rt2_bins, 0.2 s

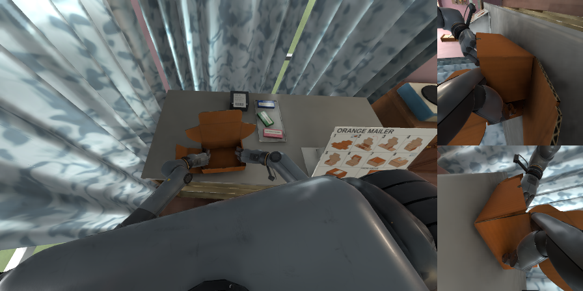R 398 -214 819, 65 5 -76, 20 95 23, 6, tips 15 34 124, 24 54 124, 6 58 125, -14 61 123. L 451 -13 813, 74 -19 -64, 25 97 0, 0, tips 14 -40 122, 24 -54 125, 6 -53 123, -13 -52 120. Base. Head -14 62. Camera 109 -15 1529, 46 -11 -88, -24 -97 0

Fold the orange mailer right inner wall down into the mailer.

0 130 127 128 132 113 125 254 128 128 128 128 129 128 128 128 128 129 129 128 128 128 128 128 128 128 254 128 128 128 128 128 128 128 128 128 128 128 128 128 128 128 128 128
